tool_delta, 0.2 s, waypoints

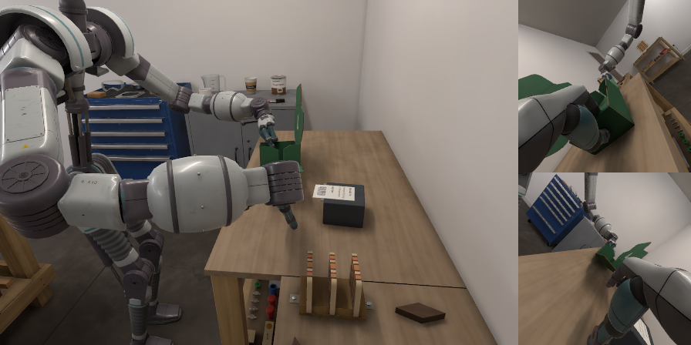R 54 485 757, 26 90 34, -10 -33 94, 72, tips 21 -6 153, 22 117 156, 8 54 93. L 30 515 1220, 28 79 -55, -3 58 82, 0, tips 19 -51 151, 25 -75 155, 9 -56 78. Base. Camera 559, -3 45 89, 100 6 0

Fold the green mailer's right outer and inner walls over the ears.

R498499502500500500499t500500500i500505499m500499500 L504506514498501500500t505489496i503518493m500501500 B500500500
